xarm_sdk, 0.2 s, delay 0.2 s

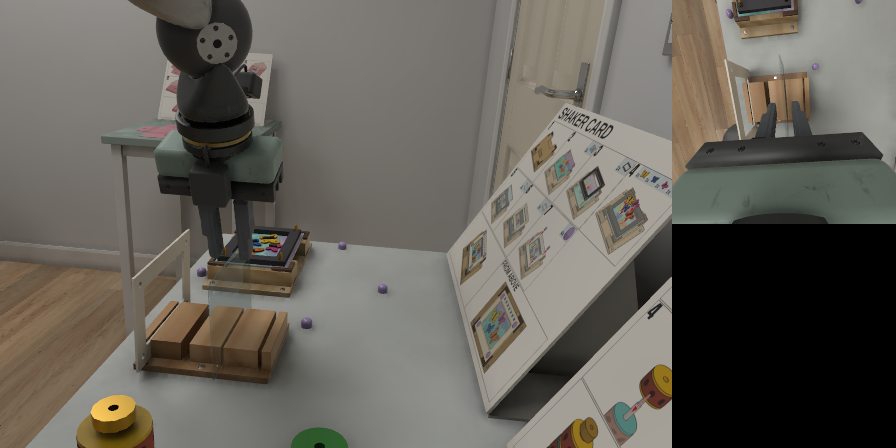R 416 -343 128, 29 0 -96, 0 -100 0, 21. Base. Camera -117 -504 342, 94 9 -32, 11 -99 5
arm.set_servo_cartesian([416.0, -342.6, 128.1, -179.9, -17.0, 0.0])
arm.set_gripper_position(163)
base.move(0.0, 0.0, 0.0)

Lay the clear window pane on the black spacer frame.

arm.set_servo_cartesian([416.2, -342.3, 114.5, -180.0, -17.0, 0.1])
base.move(0.2, 0.0, 0.0)
